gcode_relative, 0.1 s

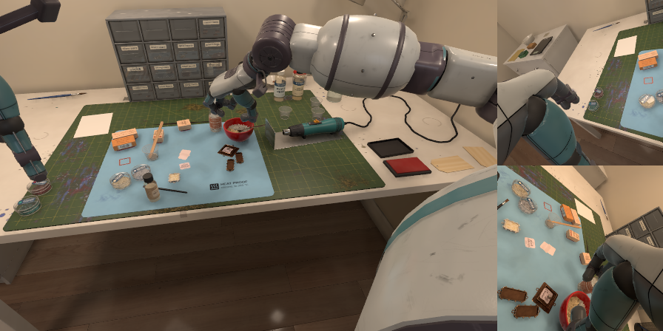R 651 -583 117, 10 -29 -95, 97 26 2, 28, tips 24 24 133, 25 91 135, 9 54 93. L 691 -127 256, 0 0 -100, -100 0 0, 119, tips 22 14 152, 30 -130 154, 6 -130 154. Camera 227 -69 489, 45 -63 -63, -81 -59 0

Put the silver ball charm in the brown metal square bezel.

T1 G91 G1 X-0.5 Y-0.9 Z1.5 A0.0 B0.0 C0.0 S27.8
T2 G91 G1 X0.0 Y0.1 Z0.0
